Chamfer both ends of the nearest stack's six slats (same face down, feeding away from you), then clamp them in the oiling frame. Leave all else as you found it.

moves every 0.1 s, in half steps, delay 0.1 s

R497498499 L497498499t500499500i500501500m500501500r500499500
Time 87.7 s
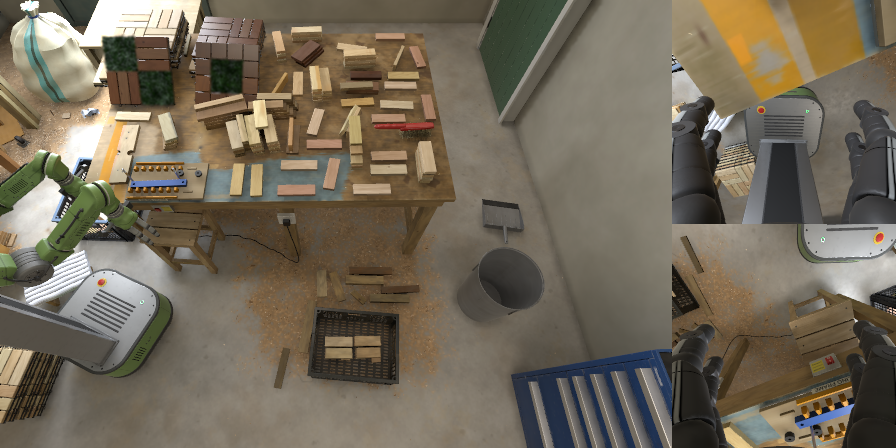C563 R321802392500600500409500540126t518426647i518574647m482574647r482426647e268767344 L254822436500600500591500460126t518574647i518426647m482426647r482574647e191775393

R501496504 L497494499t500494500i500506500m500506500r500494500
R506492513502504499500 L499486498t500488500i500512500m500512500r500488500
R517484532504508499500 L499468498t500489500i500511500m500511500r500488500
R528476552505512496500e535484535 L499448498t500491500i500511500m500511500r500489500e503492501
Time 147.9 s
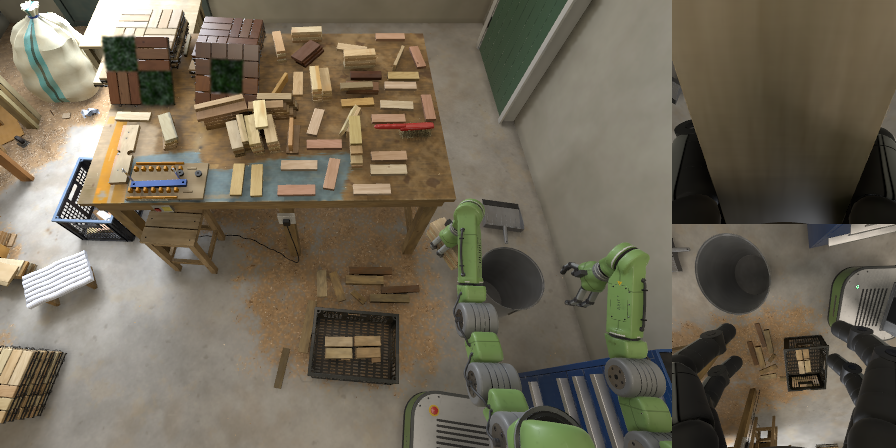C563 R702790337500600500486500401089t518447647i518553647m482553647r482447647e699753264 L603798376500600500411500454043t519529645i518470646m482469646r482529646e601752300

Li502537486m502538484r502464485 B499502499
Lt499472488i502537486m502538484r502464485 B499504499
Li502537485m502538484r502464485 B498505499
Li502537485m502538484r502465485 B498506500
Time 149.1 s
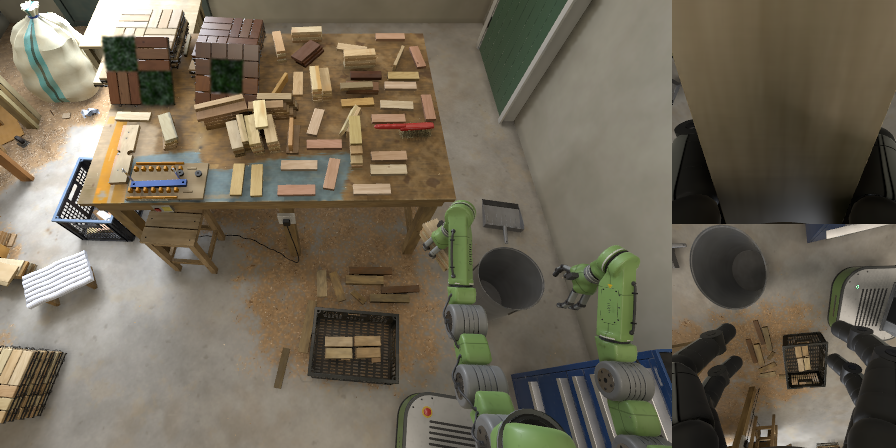C563 R694790335500600500485500401089t518447647i518553647m482553647r482447647e691753262 L596798375500600500411500455044t518529645i518470646m482469646r482529646e594752299

Li502537486m502539484r502465485 B497508499
Li502537486m502538484r502465485 B498507499
Li502537486m502538484r502465485 B498506499
Li502537486m502538484r502465485 B498504499
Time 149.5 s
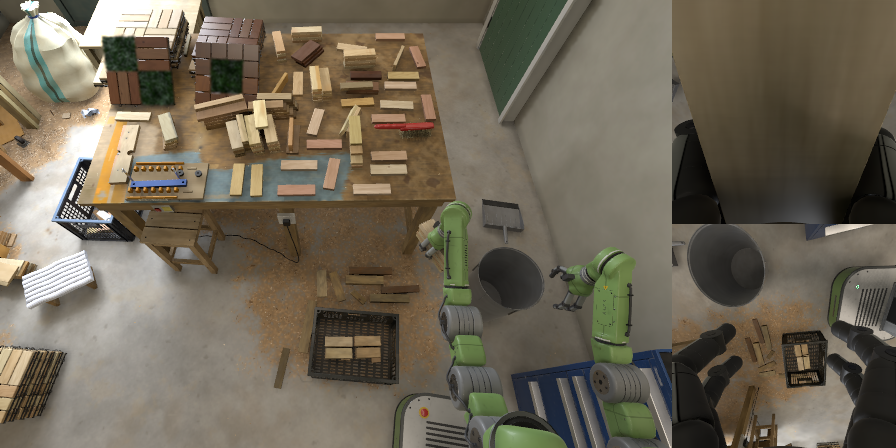C563 R691790334500600500485500401089t518447647i518553647m482553647r482447647e688753261 L593798374500600500411500455044t518529645i518470646m482469646r482529646e591752298

Li502537486m502539484r502465485 B499503500
Li502537486m502539484r502465485
Li502537486m502538484r502465485
Li502537486m502538484r502465485 B499502500
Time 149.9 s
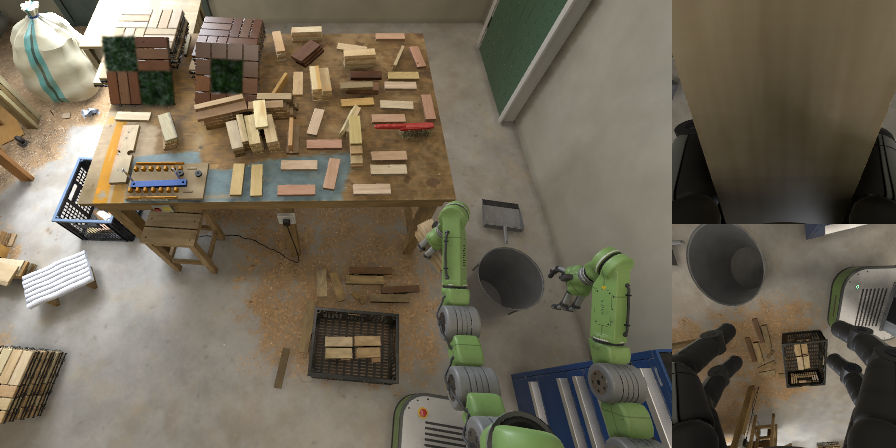C563 R690790334500600500485500401089t518447647i518553647m482553647r482447647e686753261 L592798374500600500411500455044t518529645i518470646m482469646r482529646e589752298

Li502537486m502538484r502465485 B499504499
Li502537486m501539484r502465485 B498505499
Li501537486m501539484r501465485 B498506499
Li501537486m501539484r501465485 B497508499
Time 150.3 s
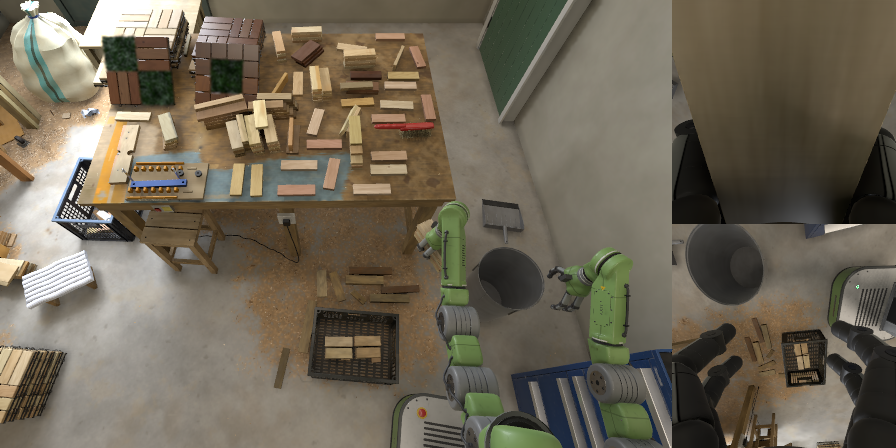C563 R689790333500600500485500401089t518447647i518553647m482553647r482447647e685753260 L591798374500600500411500455044t518529645i518470646m482469646r482529646e588752298

Li501537486m501538484r501465485 B497510499
Li501537486m501538484r501465485 B496510499
Li501537486m501539484r501465485 B496510499
Li501537486m501539484r501465485 B496510498
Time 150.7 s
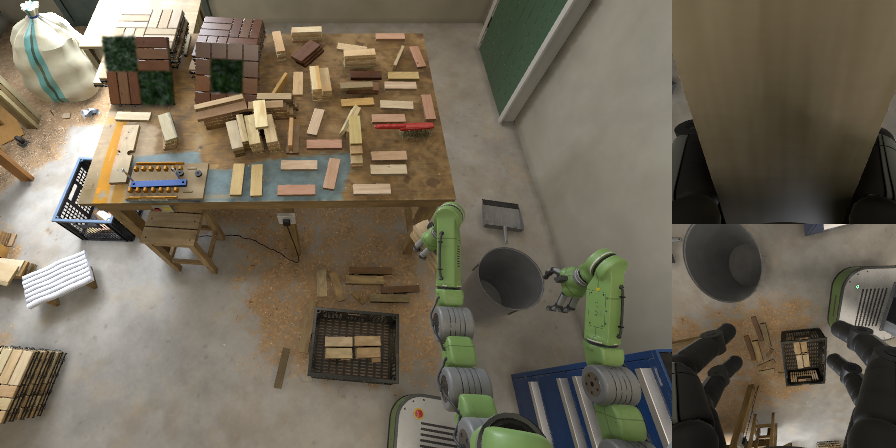C563 R685790332500600500484500401089t518447647i518553647m482553647r482447647e681753259 L587798373500600500410500455044t518529645i518470646m482469646r482529646e584752297

Li501537486m501539484r501465485 B497510498
Li501537486m501538484r501465485 B497509499
Li501537486m501538484r501465485 B497509499
Li501537486m501539484r501465485 B497508499
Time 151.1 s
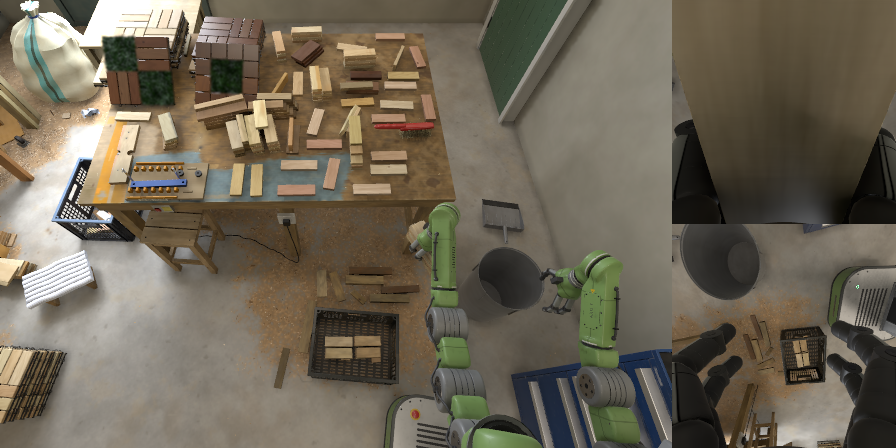C563 R681790331500600500484500401089t518447647i518553647m482553647r482447647e678753258 L584798373500600500410500456044t518529645i518470646m482469646r482529646e581752297

Li501537486m501539484r501465485 B498507499
B498506500
B498504500
B499502499
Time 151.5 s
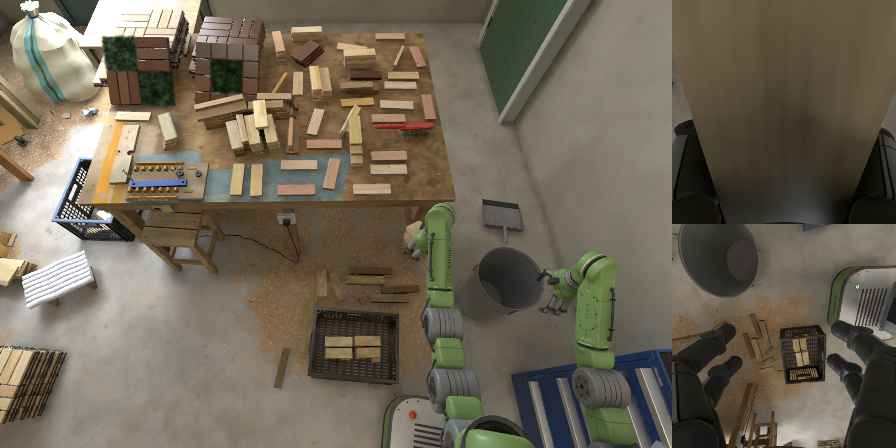C563 R678790331500600500484500401089t518447647i518553647m482553647r482447647e674753258 L581798372500600500410500456044t518529645i518470646m482469646r482529646e577752296

hold
B500501500
B499503500
B498504500
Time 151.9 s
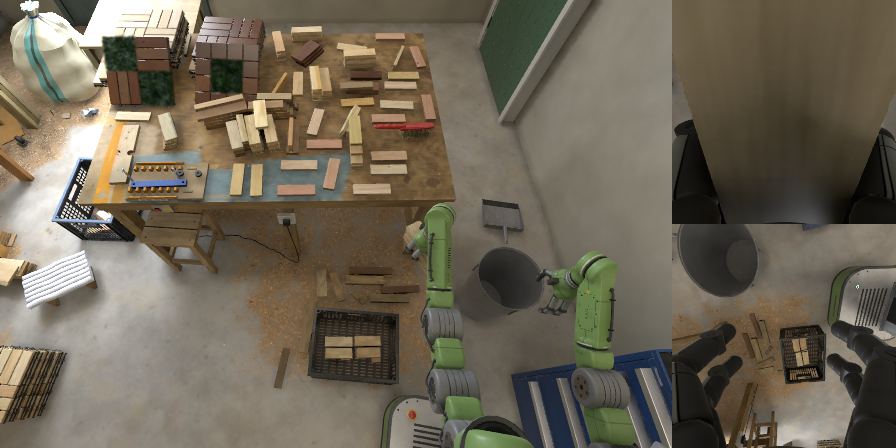C563 R679790331500600500484500401089t518447647i518553647m482553647r482447647e674753257 L581798372500600500410500456044t518529645i518470646m482469646r482529646e577752296

B498506499
B498507499
B497508499
B497509499
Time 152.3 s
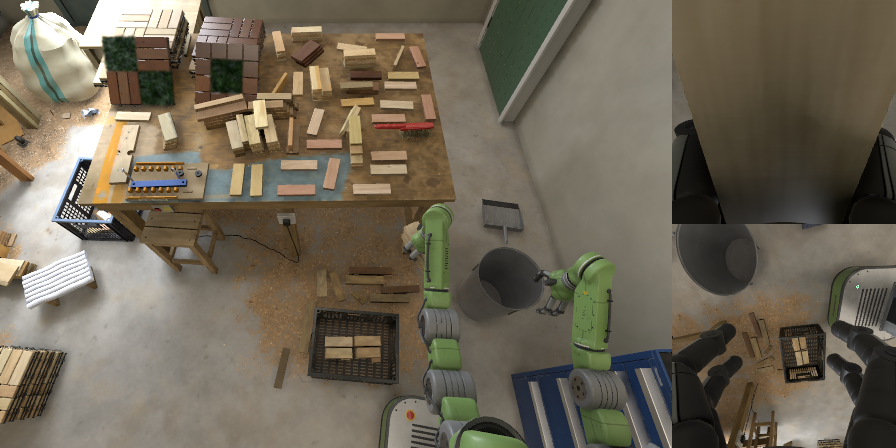C563 R676790330500600500483500401089t518447647i518553647m482553647r482447647e672753257 L579798372500600500410500456044t518529645i518470646m482469646r482529646e575752296

B497510499
B497510498
B496510499
B496510499
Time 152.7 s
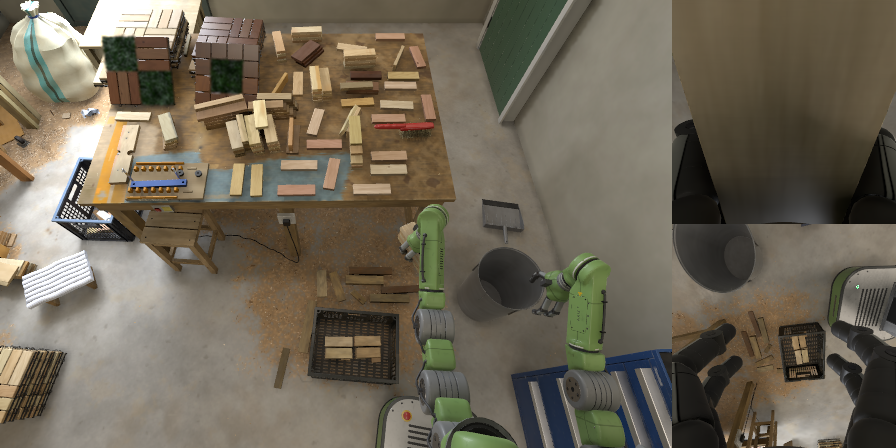C563 R673790329500600500483500401089t518447647i518553647m482553647r482447647e668753256 L575798371500600500410500457044t518529645i518470646m482469646r482529646e571752296

B496510499
B497509498
B497508499
B498506499
